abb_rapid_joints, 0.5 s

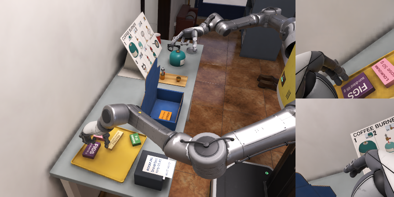R joints 5 80 -13 130 65 -24 85, 573 -303 259, 18 85 -50, 98 -21 0, 104, tips 9 -10 133, 26 112 135, 6 113 135, -11 43 71. L joints 62 44 -64 69 53 -53 43, 840 289 87, -2 0 -100, -100 3 2, 67, tips 12 -10 134, 26 -92 135, 7 -93 135, -11 -43 71. Torso joints 721. Base. Camera 480 854 875, 19 -74 -65, -97 -24 0
T_ROB_R: MoveAbsJ [4.8,80.2,-12.5,129.8,64.5,-24.2,85.1], vmax, fine, tool0;
T_ROB_R: g_MoveTo 103.7;
T_ROB_R: Set_thumb [8.7,-10.1,133.0];
T_ROB_R: Set_index [25.9,112.3,134.9];
T_ROB_R: Set_middle [6.5,112.8,135.3];
T_ROB_R: Set_ring [-11.0,43.2,71.4];
T_ROB_L: MoveAbsJ [62.3,44.4,-63.5,69.0,53.1,-53.2,42.5], vmax, fine, tool0;
T_ROB_L: g_MoveTo 66.7;
T_ROB_L: Set_thumb [11.9,-9.7,134.1];
T_ROB_L: Set_index [26.1,-92.4,135.5];
T_ROB_L: Set_middle [7.1,-92.7,135.4];
T_ROB_L: Set_ring [-11.1,-43.4,71.1];
Set_torso [720.8];
Set_base [0.0,0.0,0.0];

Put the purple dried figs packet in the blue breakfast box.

T_ROB_R: MoveAbsJ [4.6,80.3,-12.4,129.8,64.6,-24.1,85.1], vmax, fine, tool0;
T_ROB_R: Set_thumb [8.8,-9.9,133.1];
T_ROB_R: Set_middle [6.5,112.7,135.4];
T_ROB_R: Set_ring [-10.9,43.1,71.9];
T_ROB_L: MoveAbsJ [66.1,38.1,-63.7,52.1,58.8,-48.5,31.8], vmax, fine, tool0;
T_ROB_L: Set_thumb [11.7,-9.9,134.0];
T_ROB_L: Set_index [26.0,-92.9,135.5];
T_ROB_L: Set_middle [7.1,-92.8,135.5];
T_ROB_L: Set_ring [-11.1,-43.3,71.2];
Set_base [0.1,-0.2,0.0];
